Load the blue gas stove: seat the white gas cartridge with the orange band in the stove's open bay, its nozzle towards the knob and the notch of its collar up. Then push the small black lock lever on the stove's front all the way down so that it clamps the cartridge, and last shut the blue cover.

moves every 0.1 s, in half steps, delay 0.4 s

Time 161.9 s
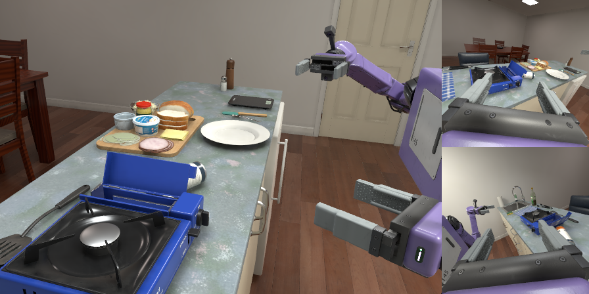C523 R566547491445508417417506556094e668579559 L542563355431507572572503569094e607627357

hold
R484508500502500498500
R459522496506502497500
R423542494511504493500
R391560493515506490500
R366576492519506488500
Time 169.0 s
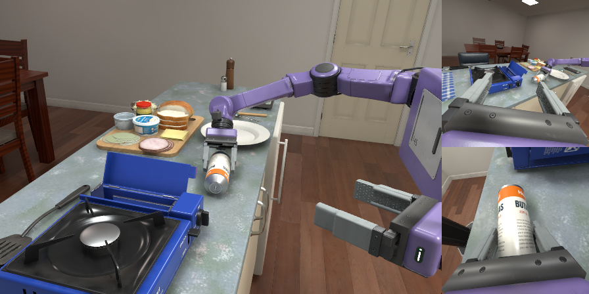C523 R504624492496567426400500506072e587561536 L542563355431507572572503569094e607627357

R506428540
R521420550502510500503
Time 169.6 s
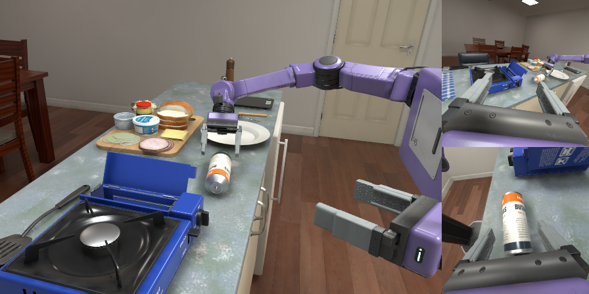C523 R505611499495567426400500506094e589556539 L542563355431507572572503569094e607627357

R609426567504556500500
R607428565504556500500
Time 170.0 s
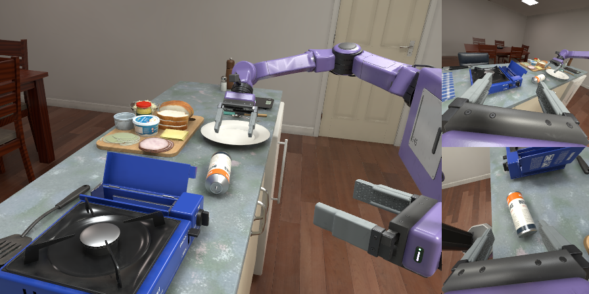C523 R516598511479569431404499528094e606547554 L542563355431507572572503569094e607627357

R573450549504540500500
R552466535504528500500
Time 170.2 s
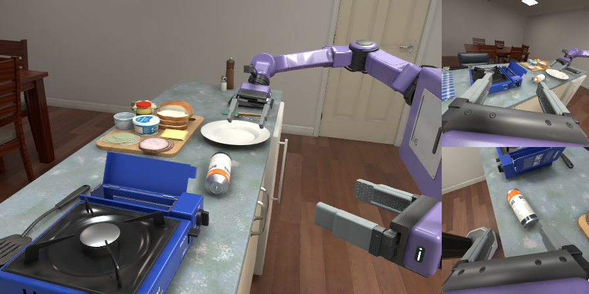C523 R525592516468570436410499543094e622545561 L542563355431507572572503569094e607627357

hold
hold
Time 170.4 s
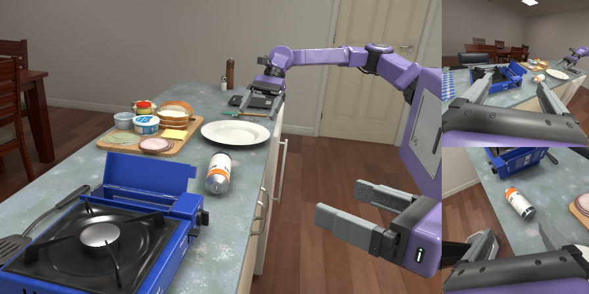C523 R534586522459571442417498556094e636546565 L542563355431507572572503569094e607627357

R502500504500502498500
hold
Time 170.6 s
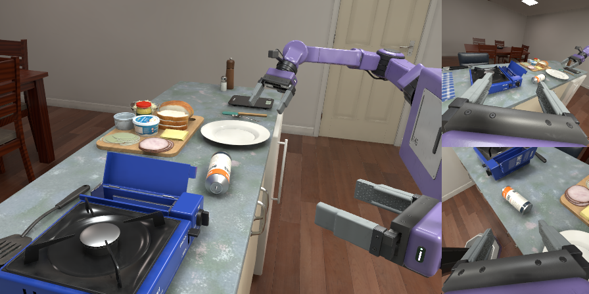C523 R540582526452571448424497565094e647551566 L542563355431507572572503569094e607627357

hold
hold
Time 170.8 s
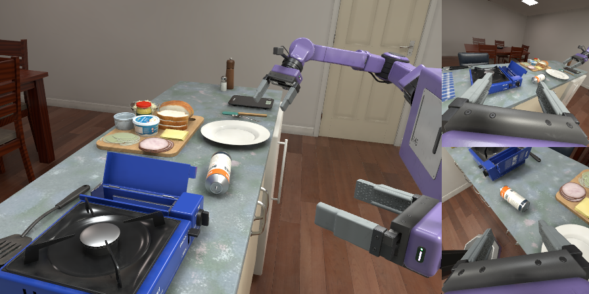C523 R542581527450571451427496568094e651554566 L542563355431507572572503569094e607627357

hold
L500500498
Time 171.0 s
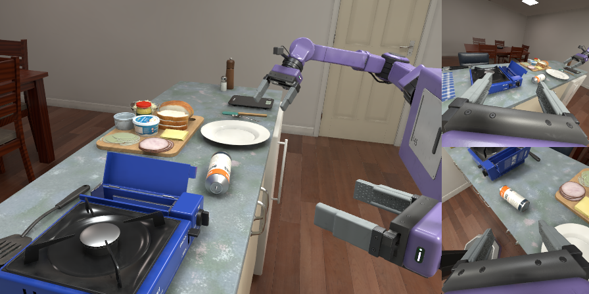C523 R542581527450572451427497569094e651554566 L542563355431507572572503569094e607627357

L497496494502498500500
L493492487504492502500
L488486477506486501500e475498511
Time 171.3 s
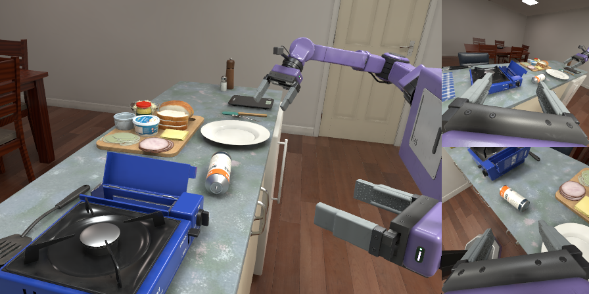C523 R542581527451572451427497569094e651554566 L542563355431507572572503569094e607627357

L482480464510480503500e459494516
L477472452514476503500e446492518
L474466438520470502500e436486523
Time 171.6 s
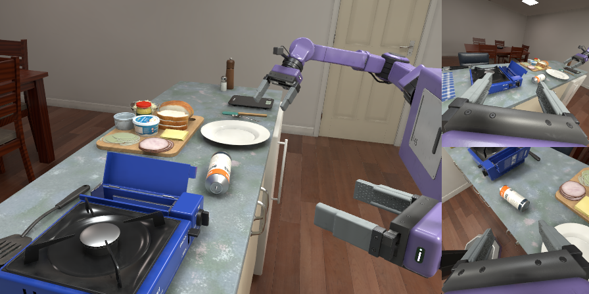C523 R542581527451572451427497569094e651554566 L542563355431507572572503569094e607627357

L472462424526464503500e426480526
L473458412532460503500e417474531
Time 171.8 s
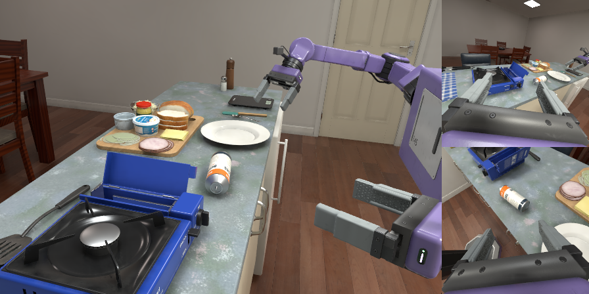C523 R542581527451572451427497569094e651554566 L541562354429506570571502571094e605627358

L476456402539458504500e407464536
L479456394547458503500e399454539
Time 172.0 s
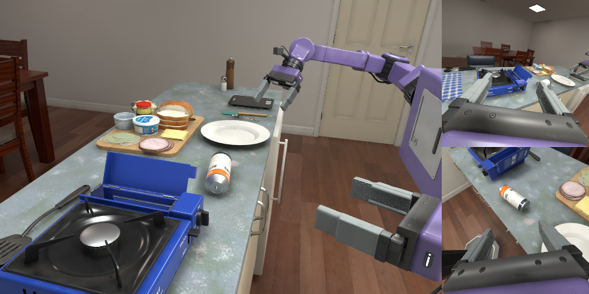C523 R542581527451572451427497569094e651554566 L539560350424503565565500576094e601626359

L482462385557456504500e396442541
L486468381565458503500e392430543
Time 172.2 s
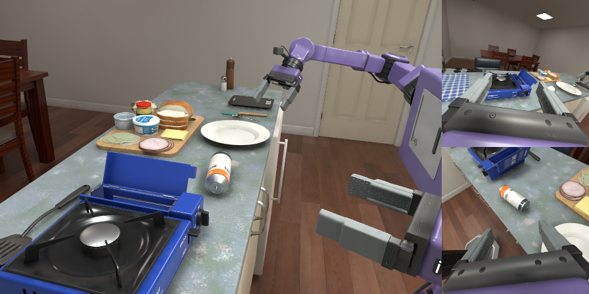C523 R542581527451572451427497569094e651554566 L537557344419498558558495581094e596625361

L490476380575460502500e392416545
L492486384581466504500e394400547
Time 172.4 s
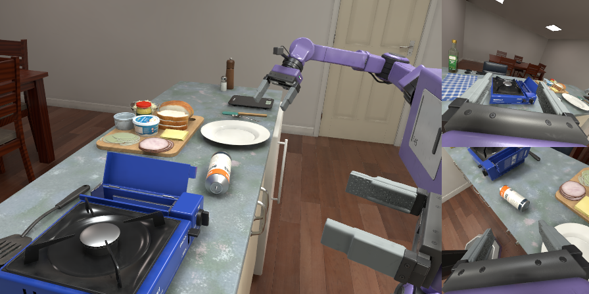C523 R542581527451572451427497569094e651554566 L535554339414494550551489586094e589623364

L491498390587472505500e400388546
L488510403593478504500e408376546
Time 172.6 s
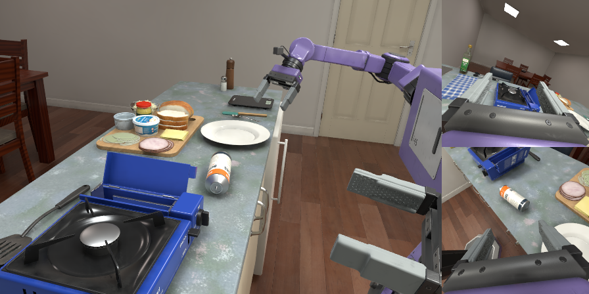C523 R542581527451572451427497569094e651554566 L533550328408485535538475589094e580618367

L481518417597486504500e416362545
L473524436599494504500e430354539
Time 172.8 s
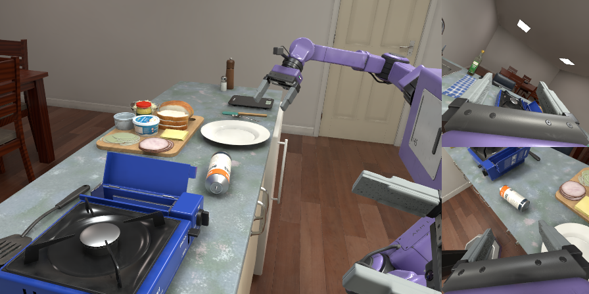C523 R542581527451572451427497569094e651554566 L532548318405479521528458586094e571612370

L463528456599502504500e443348536
L453528477599510504500e458344537
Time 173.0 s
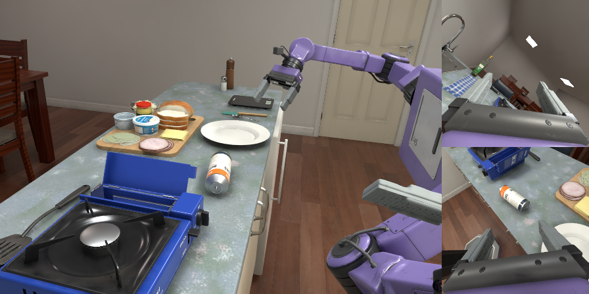C523 R542581527451572451427497569094e651554566 L532547309404474507522439576094e563604374

L445522498595518504500e471344533
Re500500498 L440514518591524505500e487344528
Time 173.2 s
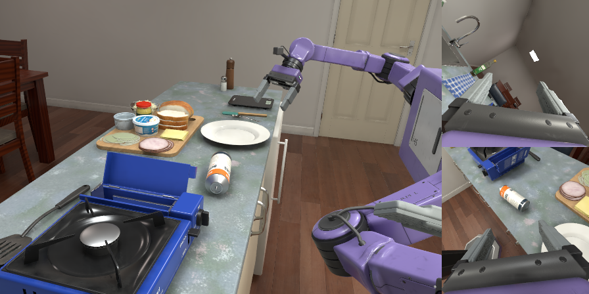C523 R542581527451572451427497569094e651554566 L531548301404472495520421558094e556593377

L437504537585530503500e500346522
L437492549579534504500e512352519
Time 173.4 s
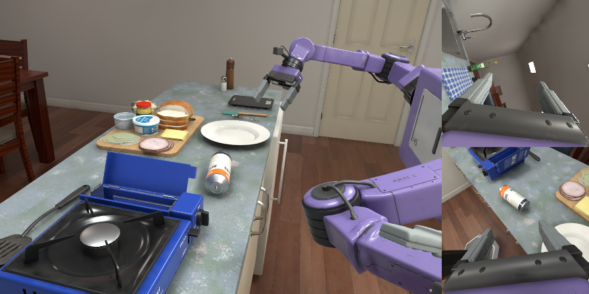C523 R542581527451572451427497569094e651554566 L528550297404473487521408534094e551581380

L440482560571536503500e522364518
L443472568562538502500e530376515
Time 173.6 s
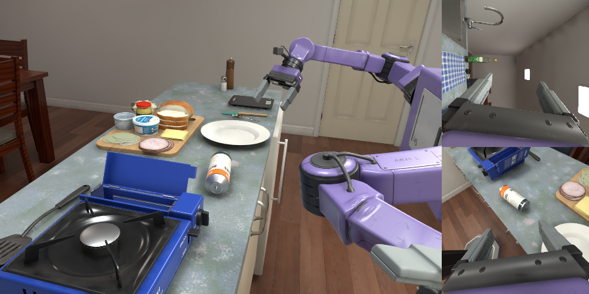C523 R542581527451572451427497569094e651554566 L524552295404476484523403507094e548568383

L449464572555538502500e535388512
L457458571546538501500e539400508
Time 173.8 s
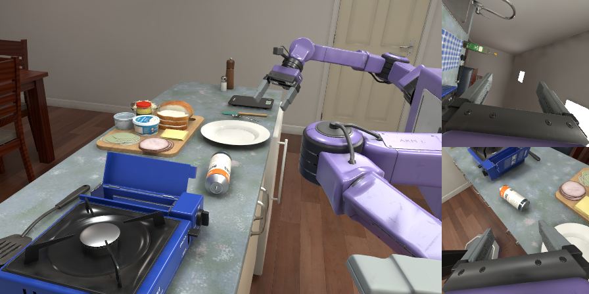C523 R542581527451572451427497569094e651554566 L519553298403478486525405481094e547556385

L465454568540536502500e539412506
L472456561532532501500e539426504
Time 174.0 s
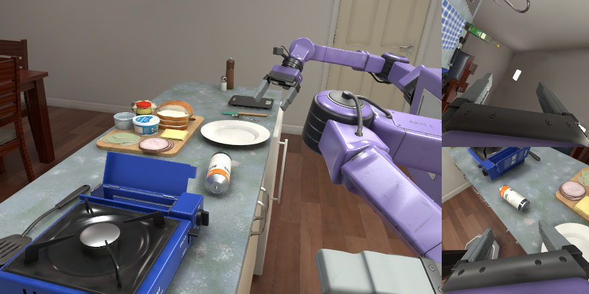C523 R542581527451572451427497569094e651554566 L514552302403479491523412459094e549544387

L479458554526528501500e534438502
L485464546520524500500e530452501
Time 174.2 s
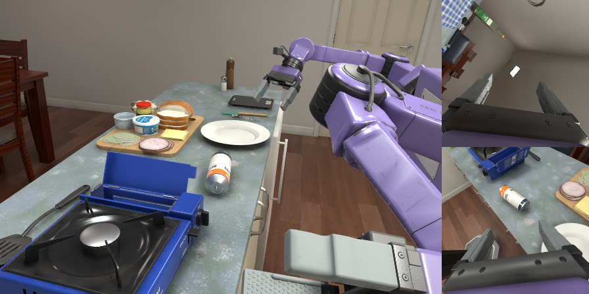C523 R542581527451572451427497569094e651554566 L510550307402479496519418446094e551534388

L490472535514518501500e522464500
L495482525510514499500e516476500
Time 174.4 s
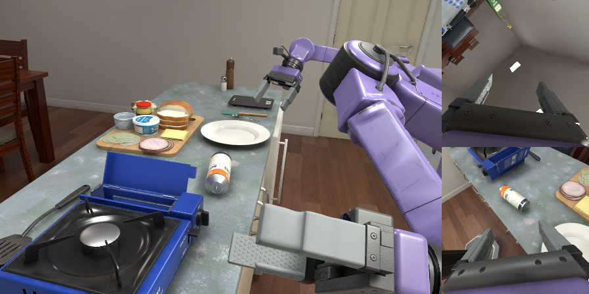C523 R542581527451572451427497569094e651554566 L506546314403478505512428432094e555527388

L497490512
hold
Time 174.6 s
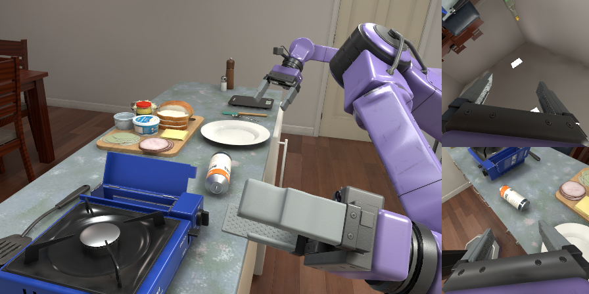C523 R542581527451572451427497569094e651554566 L504543319403477512507434425094e558521389

hold
hold
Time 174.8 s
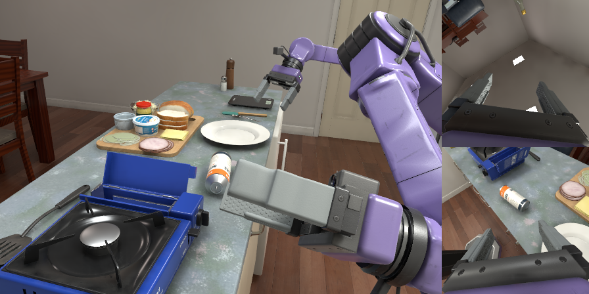C523 R542581527451572451427497569094e651554566 L503540322404476516502438422094e560518389

L499504510512500503500
L498510520525502505500
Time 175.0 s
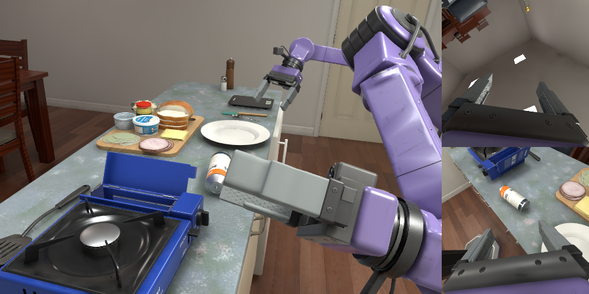C523 R542581527451572451427497569094e651554566 L503539323405476519499439420094e561516389

L496518535541504510500
L495526549554506513500
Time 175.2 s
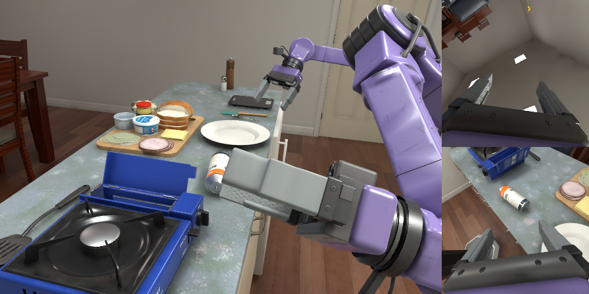C523 R542581527451572451427497569094e651554566 L503539324405476519499440420094e561516389

L493538569570508515500
L493548587582508514500
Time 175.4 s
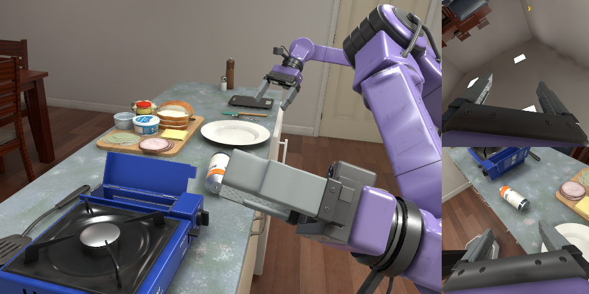C523 R542581527451572451427497569094e651554566 L503539324405475518499442418094e561516389

L491558611587506509500
L491562632587504503500e562436496
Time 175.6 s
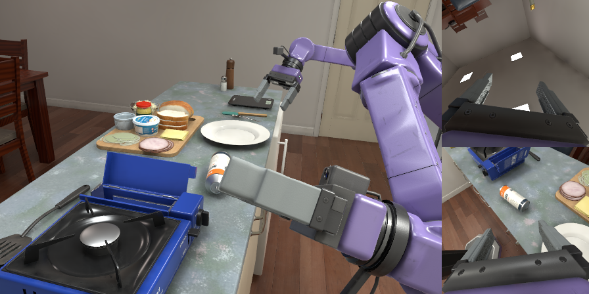C523 R542581527451572451427497569094e651554566 L502541327406470516500452412094e562515390

L491564648582504494500e566432479
L492562658575504484500e565434463
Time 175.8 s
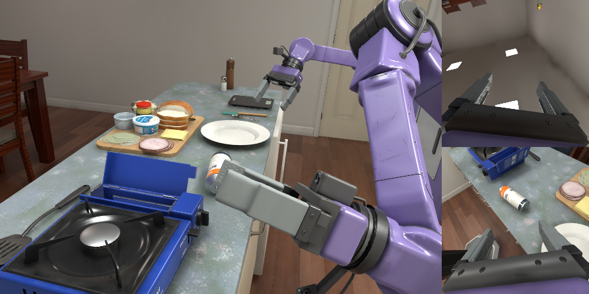C523 R542581527451572451427497569094e651554566 L502543331407465513500465406094e564513391

L491560662570504475500e557442444
L491558666567504469500e543454427
